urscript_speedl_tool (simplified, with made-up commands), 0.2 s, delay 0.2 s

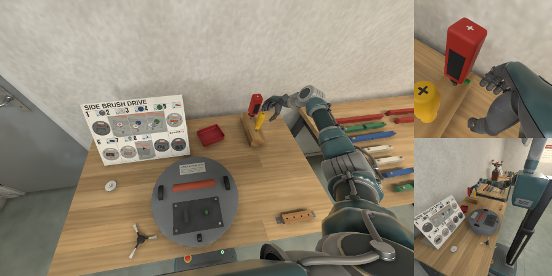R 306 583 576, -26 97 -4, -25 -3 97, 59, tips 15 10 125, 21 84 126, 4 84 125, -13 83 122, -27 86 109. Base. Camera 1492, 0 81 59, 100 0 0

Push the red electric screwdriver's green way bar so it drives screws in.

speedl(in_tool([0.024, 0.004, 0.030, 0.00, 0.00, 0.00]), a=5)
rq_move(98)
set_thumb([0.000, 0.000, 0.000])
set_index([0.000, 0.000, 0.000])
set_middle([0.000, 0.000, 0.000])
set_ring([0.000, 0.000, 0.000])
set_little([0.000, 0.000, 0.000])
set_base([0.000, 0.000, 0.00])
